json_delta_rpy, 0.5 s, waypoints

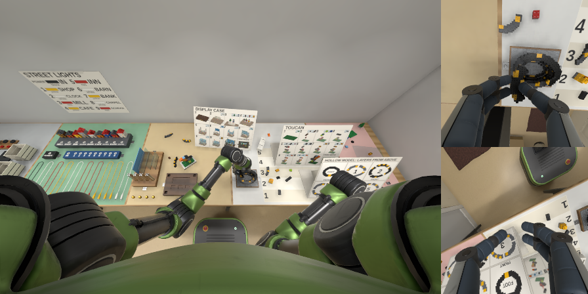R 223 -499 237, 0 0 -100, 38 93 0, 24, tips 0 -21 146, 12 20 147, -12 20 147. L 423 -119 130, 0 0 -100, -3 -100 0, 11, tips 0 16 146, 12 -13 146, -12 -13 147. Base. Head 0 59. Camera 100 0 960, 51 0 -86, 0 -100 0

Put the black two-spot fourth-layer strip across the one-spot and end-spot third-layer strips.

{"right": {"position": {"x": -0.1, "y": -0.8, "z": -0.4}, "index": {"index_x": 0.0, "index_y": 0.3, "index_z": 0.8}, "middle": {"middle_x": 0.0, "middle_y": 0.1, "middle_z": 0.0}}, "left": {"position": {"x": 2.0, "y": -2.2, "z": -44.3}, "rotation": {"roll": 1.1, "pitch": -0.3, "yaw": -0.5}, "grip": 0.00, "thumb": {"thumb_x": 0.0, "thumb_y": -5.1, "thumb_z": -1.5}, "index": {"index_x": 0.0, "index_y": 3.6, "index_z": -1.3}, "middle": {"middle_x": 0.0, "middle_y": 3.3, "middle_z": -1.1}}}
